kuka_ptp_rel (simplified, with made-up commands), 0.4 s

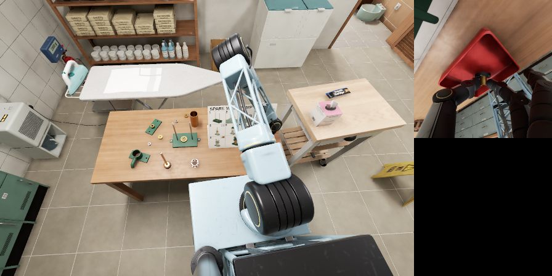R joints -6 76 -35 118 69 44 59, 389 -179 842, -36 19 -91, -77 -61 18, 10, tips 0 -17 176, 30 94 176, 0 17 178, -30 94 176. Torso joints 747. Base. Camera 5 194 1881, 49 -7 -87, -15 -99 0

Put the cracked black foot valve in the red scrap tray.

PTP_REL {A1 0.61, A2 0.87, A3 -0.15, A4 -1.37, A5 -0.32, A6 0.36, A7 0.28}
GRIP(0.0)
